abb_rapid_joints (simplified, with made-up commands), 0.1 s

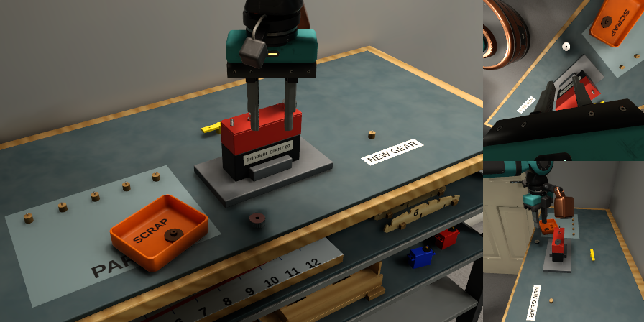R joints -41 6 87 0 87 72, 559 436 153, 0 -1 -100, 50 86 -1, 34. Camera 6 755 520, 74 -36 -56, -45 -89 -2
MoveAbsJ [-41.4,6.4,86.9,-0.4,87.1,71.7], v10, fine, tool0;
g_MoveTo 34.3;

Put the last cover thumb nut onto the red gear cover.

MoveAbsJ [-43.8,6.2,88.3,-0.2,85.8,34.1], v150, fine, tool0;
